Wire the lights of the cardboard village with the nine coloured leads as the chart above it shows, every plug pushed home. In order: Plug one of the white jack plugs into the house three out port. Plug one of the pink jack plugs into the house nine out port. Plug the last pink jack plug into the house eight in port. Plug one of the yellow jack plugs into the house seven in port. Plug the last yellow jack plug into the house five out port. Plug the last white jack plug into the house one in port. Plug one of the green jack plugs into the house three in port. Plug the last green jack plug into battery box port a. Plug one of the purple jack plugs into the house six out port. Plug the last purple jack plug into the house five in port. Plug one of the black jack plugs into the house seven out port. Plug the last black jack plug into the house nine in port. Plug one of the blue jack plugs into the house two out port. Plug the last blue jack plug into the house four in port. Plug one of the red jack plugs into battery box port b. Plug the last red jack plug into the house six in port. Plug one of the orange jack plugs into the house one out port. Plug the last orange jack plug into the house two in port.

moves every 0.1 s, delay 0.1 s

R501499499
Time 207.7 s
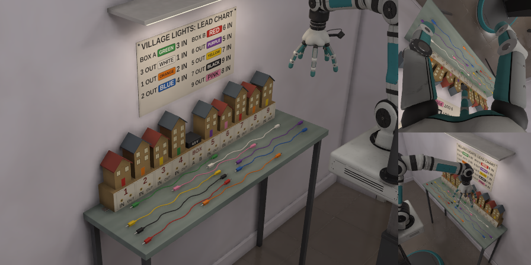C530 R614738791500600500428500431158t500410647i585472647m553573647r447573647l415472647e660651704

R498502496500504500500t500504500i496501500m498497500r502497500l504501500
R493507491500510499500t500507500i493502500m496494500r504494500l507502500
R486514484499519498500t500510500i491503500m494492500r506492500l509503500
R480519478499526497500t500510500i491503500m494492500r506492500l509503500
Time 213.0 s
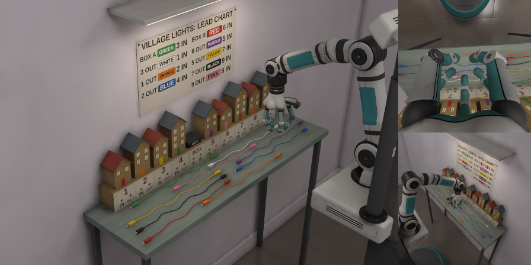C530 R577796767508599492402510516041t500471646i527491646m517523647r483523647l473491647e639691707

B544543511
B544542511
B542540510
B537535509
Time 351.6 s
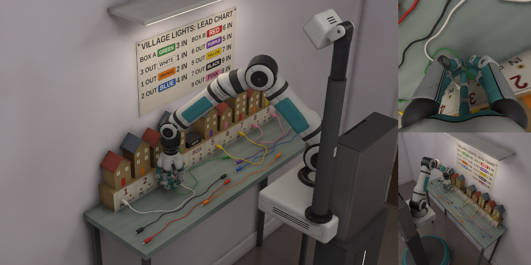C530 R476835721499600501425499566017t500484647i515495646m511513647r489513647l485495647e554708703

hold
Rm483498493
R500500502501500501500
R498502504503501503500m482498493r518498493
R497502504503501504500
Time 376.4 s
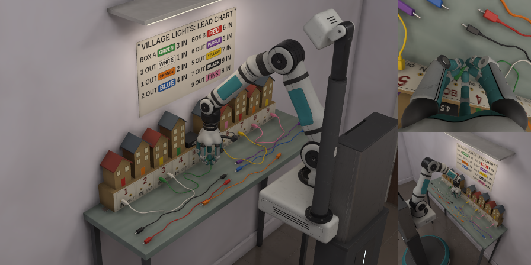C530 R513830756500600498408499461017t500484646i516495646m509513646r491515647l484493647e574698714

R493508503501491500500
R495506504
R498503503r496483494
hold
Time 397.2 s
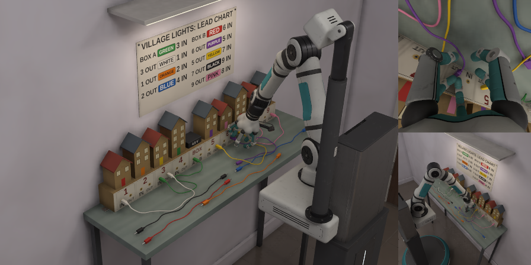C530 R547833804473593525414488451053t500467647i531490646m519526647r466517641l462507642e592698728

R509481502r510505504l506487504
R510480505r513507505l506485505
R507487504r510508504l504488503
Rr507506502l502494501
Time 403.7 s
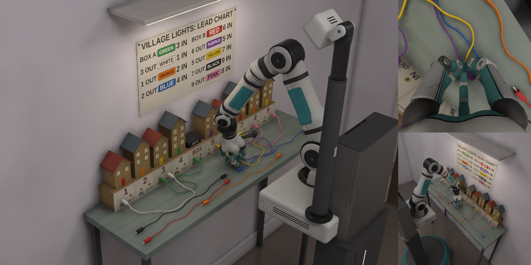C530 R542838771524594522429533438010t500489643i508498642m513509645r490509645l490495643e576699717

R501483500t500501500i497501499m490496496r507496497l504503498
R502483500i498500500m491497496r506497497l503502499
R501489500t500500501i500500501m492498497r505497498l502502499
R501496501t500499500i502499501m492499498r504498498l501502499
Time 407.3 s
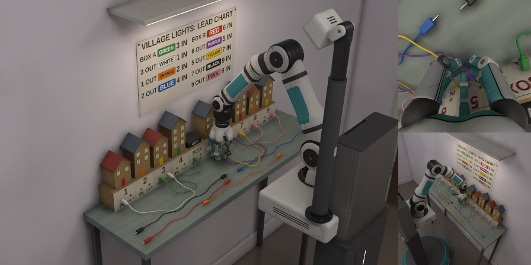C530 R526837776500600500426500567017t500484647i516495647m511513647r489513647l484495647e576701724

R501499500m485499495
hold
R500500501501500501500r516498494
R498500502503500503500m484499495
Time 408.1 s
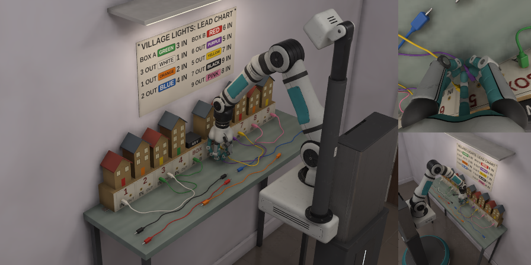C530 R524837777495600504426494567018t500484647i516495647m511513647r489513647l484495647e576701724

R499499501r517498493
R499499501m482498493r518498493
R499499502
R499499502
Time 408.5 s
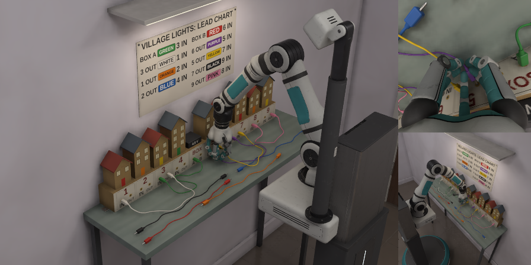C530 R523837778494600505426492567018t500484647i516495647m511513647r489514647l484495647e576701724

Rr518497493
R500499501r519497493
Rm481499492r519498492
Rr519498492
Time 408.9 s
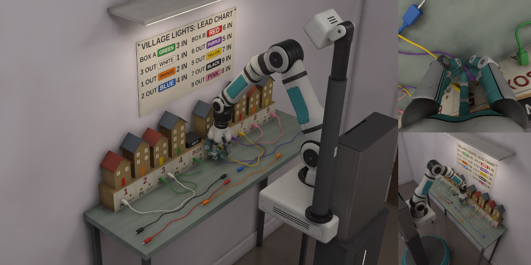C530 R523837778494600505426492567017t500484647i516495647m511513647r489513647l484495647e576702724

hold
hold
R500497500m480499493r520498492
R500495500
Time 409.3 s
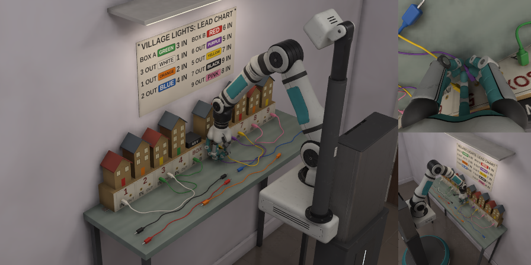C530 R523837778494600505426492567017t500484647i516495647m511513647r489513647l484495647e576702724

R501493500
R501492501m479499492
R500492501r521498492
R500491501r521498491
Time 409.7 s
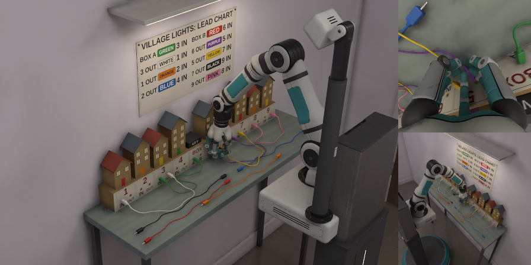C530 R523835778495600505426493567017t500484647i516495647m511513647r489513647l484495647e576701723

R499493501
R499496502501500501500
R498498502502500503500m478499492r522498491
R498499503504500505500m478499491
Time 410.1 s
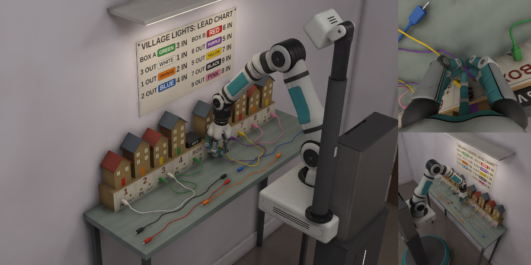C530 R522834778494600505426492567017t500484647i516495647m511513647r489513647l484495647e577700723

R497499504506500507500r522499491
R497500504508500508500m477499491
R497499504508500509500t500501499m477500491
R495498505508500509500t500501499r523500491
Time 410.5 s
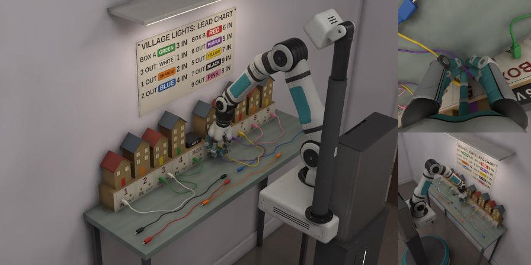C530 R521834779486598512427482566016t500483647i516495647m511511646r489511646l484495647e579699721

R495498506507500508500m477502492
R496498505505500506500r523502492
R495497506504500504500t500503499m477503492r524503492
R494497506503500504500m476504492
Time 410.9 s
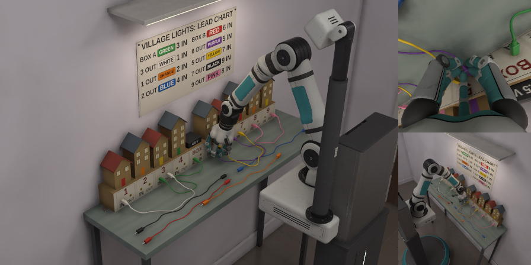C530 R521834780477595520429469564016t500482647i516495647m511511646r489510646l484495647e581697719

R494497506503500503500t500504499r524504492
Rm476505492
R497498504t500504498r525504492
Rt500504498r525505492
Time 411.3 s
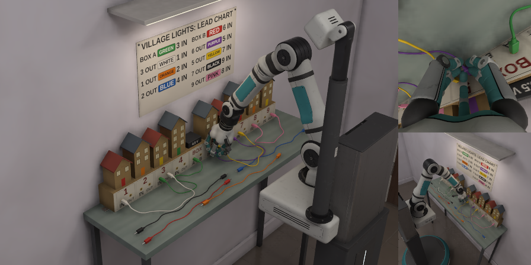C530 R520834781475594523430466563016t500482647i516495647m511511646r489511646l484495647e581697719

Rm476505492r525506492
R500498501t500500499i504499500m478509493r523509493l497498500
R505499497t500495499i507498500m480513493r521513493l493497500
R507499495t500490499i510497500m483516493r518516493l490496500
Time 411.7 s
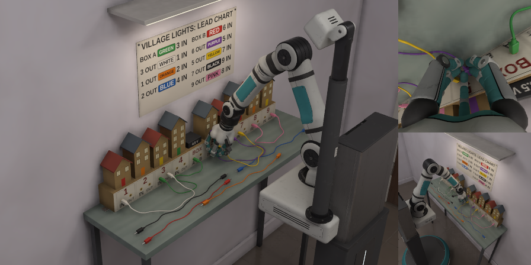C530 R520834780475594523430466563019t500483646i517495647m511515647r489514647l483495647e581697719

R507499495t500484500i511496500m486516493r514517492l489496500
R506498495t500485500i511496500m488515493r512516492l489497500
R506495496t500492501m488513493r512514493l493498500
R505489495t500498501m489509494r510508495
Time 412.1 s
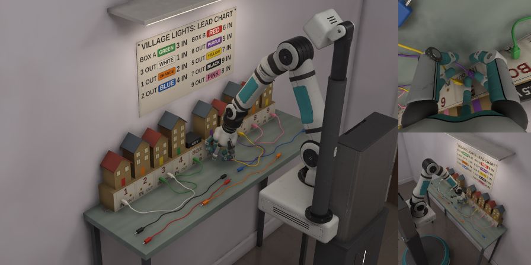C530 R523835778475594523430466563052t500467645i529490647m511533645r488533644l471490647e583696718

R503485494m490504496r509502497
R501482492m507494504r491492504
R498480490m510491505r488489505
R497485492m510491504r489490504
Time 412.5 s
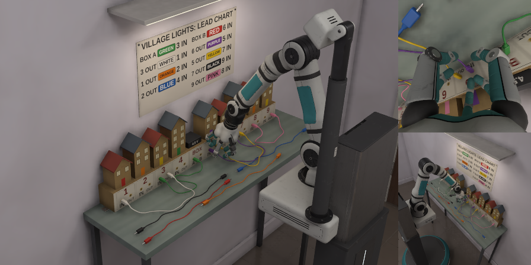C530 R524828775474594524430465563055t500467646i532489647m509536644r489535644l469490647e587693713

Rm507494502r494495502
R501499500m504496500
Rr499499500
Rm501499500
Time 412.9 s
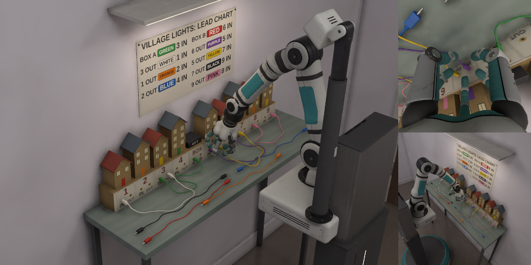C530 R523826773474594524430465563051t500467646i532489647m519528647r481528647l469490647e588692710

R502498493497502499500
R502498484494505498500
R503499472490507496500
R504500462486510494500
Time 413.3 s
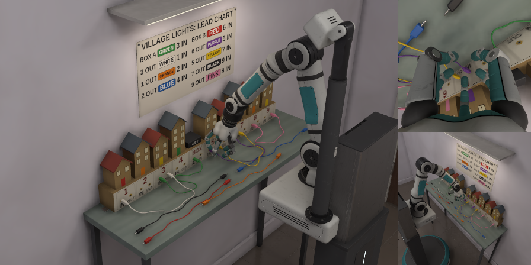C530 R523825769477596519433471568051t500467646i532489647m519527647r480527647l469490647e589692709

R504502458484512494500
R504506457484512494500
R504507463486509494500
R503506472489507496500
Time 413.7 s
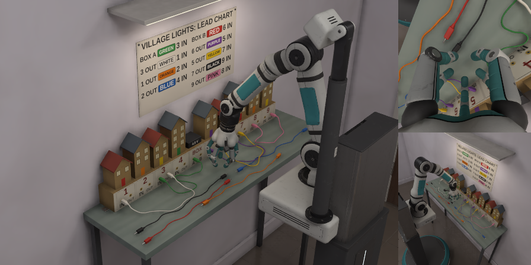C530 R525827750488599501444493582051t500467646i532489647m519527647r480527647l469490647e588691706

R503505481492505497500
R503503488495503498500
R502501494497502499500
hold
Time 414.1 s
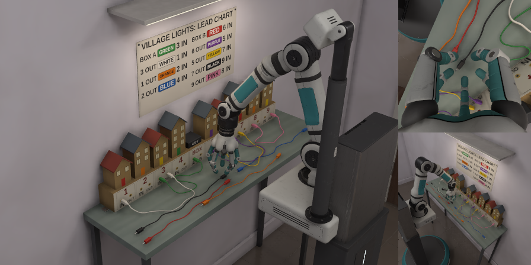C530 R526829743492599491449503586051t500467646i532489647m519527647r480527647l469490647e586692707

hold
R498507500i499500500m500499500r501499500l501500500
R495514499t500504500i496502500m498496500r503496500l504501500
R495518499500499501500i495502500m497496500
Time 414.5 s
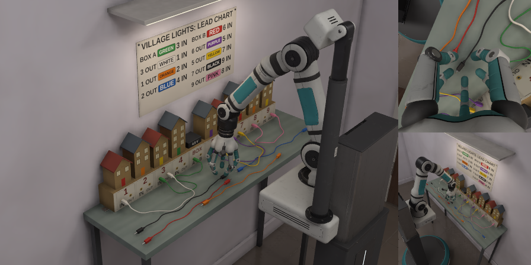C530 R525831742492599491450504586050t500467646i532489647m519527647r481527647l469490647e585693708

R496517500t500501500i499501499m499499499r501499499l501501499
R498513500t500503499i494502498m496495498r504495498l506502498
R500508500t500501500i498500500m499499500r501498500l501501500
R501504500t500504501i495501501m497496501r503496501l504501501
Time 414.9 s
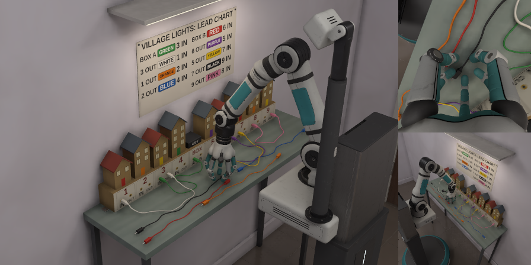C530 R523838742492599491449504586040t500471646i527492646m516523646r484523646l474491646e579695711

R502503500t500507501i494502501m496495501r503495501l506502501
R501502500t500510500i491503500m494492500r505492500l509503500
R501501500t500511500i490504500m494491500r505493500l511503500
R502500501t500506500i495502500m497495500r502497500l501500500
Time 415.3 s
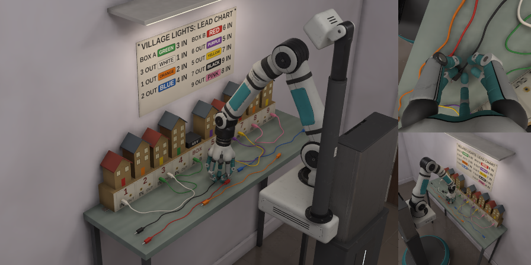C530 R523840742492599491449504586026t500479647i520493647m512517647r488517647l479493647e578696712

R503500502t500505499i495502499m497496499r499500499
R503500502t500504498i493502497m496495497r504492497l507504497
R503499502t500507496i488504494m493491494r507488494l514506494
Rt500509495i485505491m491488492r510484491l519508491
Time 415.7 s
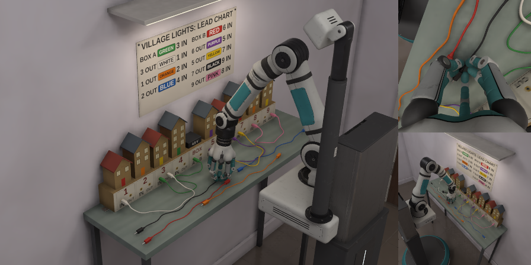C530 R523840743491599491449504586014t500486646i514496646m508511645r491515647l483492647e578696713

R502499501m494491493l515508491
R502497501t500503499i493502496m497496497r504489495l509507495
R502495501t500498501i501500500m502502501r500495498l502504498
R502490500t500495503i505499503m506507505r497499501l497503501
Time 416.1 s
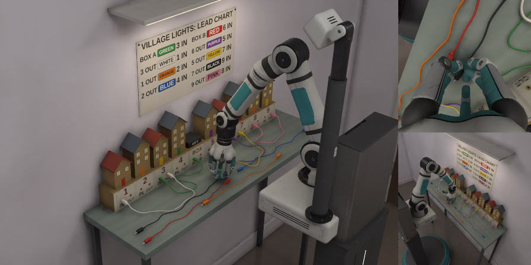C530 R524839743491599491449504586006t500489644i510496644m504506642r495514646l488492646e578696713

R502487499t500495503i505499503r496499501
R501484499i505499502l498504500
R501483500t500498500i502499500r496497499l499504500
R501488500r497496499l500504499
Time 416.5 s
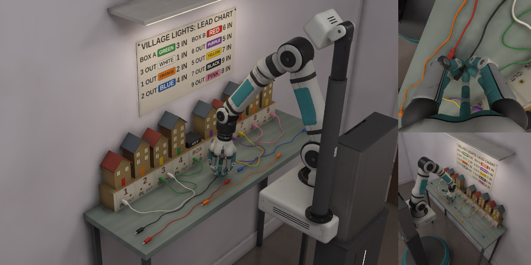C530 R524834743491599491449504586017t500484647i516495647m509512647r492516648l484493647e582694710

Rr497495499l501505499
Rr498494499
Rr498494498
Rr499493498l503506498
